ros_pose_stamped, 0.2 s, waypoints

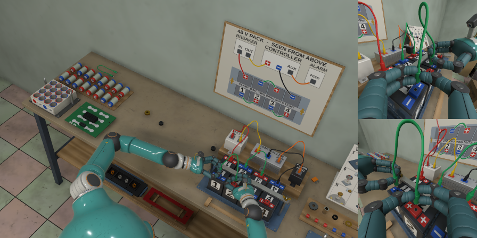R 620 -78 184, 52 81 -29, 85 -51 9, 3, tips 0 -12 128, 12 7 130, -12 9 130. L 599 -10 181, 70 -69 -19, -70 -72 5, 3, tips 0 12 131, 12 -7 131, -12 -10 132. Base. Camera -288 -599 1603, 49 48 -73, 74 -67 5
right_pose: {position: {x: 0.6199, y: -0.0779, z: 0.1844}, orientation: {x: -0.685, y: -0.418, z: -0.536, w: 0.262}}
right_gripper: {position: 0.0030}
right_thumb: {thumb_x: 0.0000, thumb_y: -0.0121, thumb_z: 0.1282}
right_index: {index_x: 0.0115, index_y: 0.0075, index_z: 0.1303}
right_middle: {middle_x: -0.0115, middle_y: 0.0086, middle_z: 0.1304}
left_pose: {position: {x: 0.5990, y: -0.0103, z: 0.1809}, orientation: {x: 0.721, y: -0.277, z: 0.581, w: 0.256}}
left_gripper: {position: 0.0034}
left_thumb: {thumb_x: 0.0000, thumb_y: 0.0118, thumb_z: 0.1306}
left_index: {index_x: 0.0115, index_y: -0.0074, index_z: 0.1309}
left_middle: {middle_x: -0.0115, middle_y: -0.0101, middle_z: 0.1320}
base: {forward: 0.0000, left: 0.0000, turn_left: 0.000}

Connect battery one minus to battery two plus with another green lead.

right_pose: {position: {x: 0.6199, y: -0.0779, z: 0.1734}, orientation: {x: -0.685, y: -0.418, z: -0.536, w: 0.262}}
right_gripper: {position: 0.0000}
right_thumb: {thumb_x: 0.0000, thumb_y: 0.0094, thumb_z: 0.1123}
right_index: {index_x: 0.0115, index_y: -0.0120, index_z: 0.1169}
right_middle: {middle_x: -0.0115, middle_y: -0.0113, middle_z: 0.1169}
left_pose: {position: {x: 0.5981, y: -0.0081, z: 0.1716}, orientation: {x: 0.723, y: -0.296, z: 0.576, w: 0.239}}
left_gripper: {position: 0.0000}
left_thumb: {thumb_x: 0.0000, thumb_y: -0.0073, thumb_z: 0.1164}
left_index: {index_x: 0.0115, index_y: 0.0066, index_z: 0.1217}
left_middle: {middle_x: -0.0115, middle_y: 0.0078, middle_z: 0.1208}
